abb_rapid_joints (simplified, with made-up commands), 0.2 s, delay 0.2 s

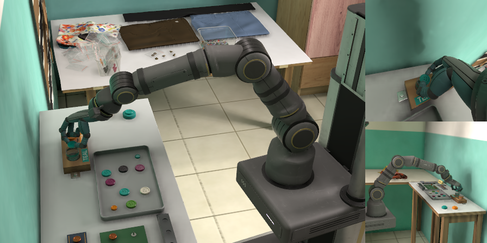R joints 9 26 -5 80 -13 31 62, 641 -131 59, 38 26 -89, 55 -83 -1, 11, tips 14 22 91, 15 55 92, 5 37 55. Torso joints 333. Base. Camera 758 931 847, -30 -76 -57, -93 37 0
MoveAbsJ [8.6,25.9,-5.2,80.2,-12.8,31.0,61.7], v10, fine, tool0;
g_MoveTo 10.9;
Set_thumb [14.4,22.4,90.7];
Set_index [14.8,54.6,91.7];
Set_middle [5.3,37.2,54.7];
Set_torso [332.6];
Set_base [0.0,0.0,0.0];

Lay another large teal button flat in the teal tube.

MoveAbsJ [8.9,26.6,-5.2,79.6,-12.6,30.6,61.4], v20, fine, tool0;
g_MoveTo 7.3;
Set_thumb [14.4,24.4,89.7];
Set_index [14.9,51.0,90.8];
Set_middle [5.3,37.3,54.7];
